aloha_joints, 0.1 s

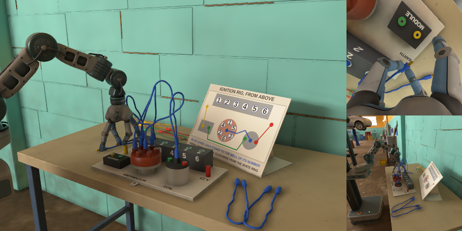R joints -41 61 39 86 -1 54 -108, 617 -38 62, 3 0 -100, 0 100 0, 10, tips 0 -14 157, 98 0 155, 0 15 157, -97 0 156. Torso joints 575. Base. Camera -203 -1076 529, 71 65 -27, 67 -74 -2
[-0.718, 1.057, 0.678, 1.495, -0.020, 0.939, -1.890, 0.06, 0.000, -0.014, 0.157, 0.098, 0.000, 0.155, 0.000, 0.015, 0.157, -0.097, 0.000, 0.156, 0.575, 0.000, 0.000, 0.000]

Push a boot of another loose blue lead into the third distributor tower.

[-0.724, 1.063, 0.688, 1.509, -0.020, 0.914, -1.891, 0.00, 0.000, 0.001, 0.149, 0.099, 0.000, 0.155, 0.000, -0.011, 0.140, -0.100, 0.000, 0.155, 0.575, 0.000, 0.000, 0.000]
